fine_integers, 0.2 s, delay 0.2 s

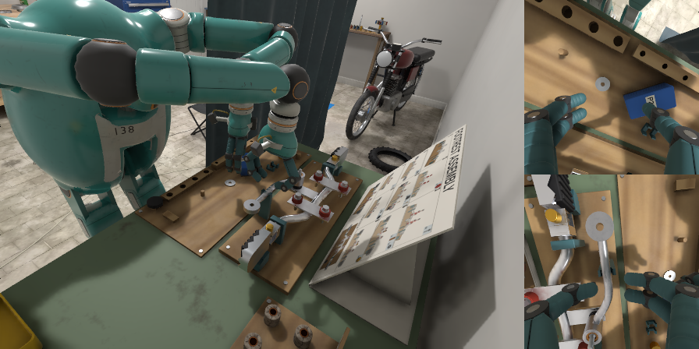R 510 66 946, -5 -6 -100, -100 5 4, 32, tips 0 -26 129, 12 23 131, -12 23 130. L 369 136 918, 0 0 -100, -41 91 0, 78, tips 0 52 146, 12 -43 145, -12 -43 145. Base. Camera 762 -406 1346, -41 71 -57, 83 55 9
51000,6623,94647,21064,-22224,210,3188,0,-2569,12921,1151,2331,13073,-1152,2327,13034,36894,13617,91843,6535,-30708,-36,7790,0,5223,14563,1151,-4285,14476,-1152,-4269,14475,0,0,0

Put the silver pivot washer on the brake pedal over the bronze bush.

48854,-2116,96788,21212,-22387,89,3393,0,-2637,12910,1152,2461,13069,-1152,2469,13031,36135,11436,89313,7724,-30510,34,5173,0,3781,13618,1151,-3105,13040,-1151,-3091,13038,4,-2,-1
